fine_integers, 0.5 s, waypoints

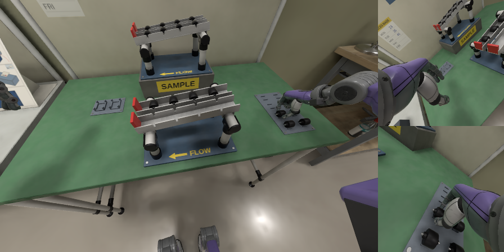R 459 -481 885, 0 0 -100, 100 -2 0, 12, tips 15 27 124, 15 65 125, 6 43 70, -10 40 62. L 409 330 1097, 0 0 -100, -96 29 0, 46, tips 15 -16 124, 24 -77 125, 7 -77 126, -10 -40 66. Base. Head -11 52. Camera 168 -15 1279, 60 -12 -79, -20 -98 0
45897,-48050,88494,-22386,-22009,55,1240,1509,2704,12415,1534,6546,12530,650,4343,6970,-1002,4020,6184,40915,32964,109701,18697,-25218,60,4553,1483,-1629,12450,2386,-7661,12539,661,-7704,12552,-986,-4003,6595,0,0,0,-1992,9129

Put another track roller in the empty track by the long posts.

45246,-43185,95034,-19653,-24532,42,0,1627,3938,12119,1715,5256,12167,665,4346,6479,-1000,4120,5727,40908,32968,109707,18697,-25218,62,4587,1474,-1655,12448,2381,-7596,12538,660,-7636,12549,-986,-4006,6580,-4,-2,1,-2009,9129
